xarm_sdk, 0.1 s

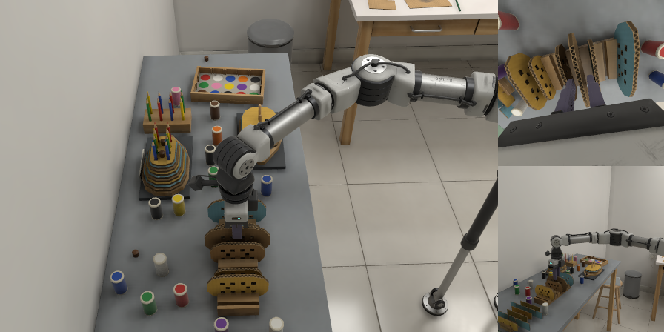R 887 110 106, 0 0 -100, -2 -100 0, 22. Base. Camera 889 808 1032, -3 -69 -72, -100 4 0
arm.set_servo_cartesian([887.2, 110.2, 105.5, 180.0, 0.2, -1.0])
arm.set_gripper_position(172)
base.move(0.0, 0.0, 0.0)

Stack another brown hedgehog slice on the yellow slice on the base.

arm.set_servo_cartesian([887.1, 109.7, 105.6, 180.0, 0.2, -1.1])
arm.set_gripper_position(48)
base.move(-0.1, 0.0, 0.0)
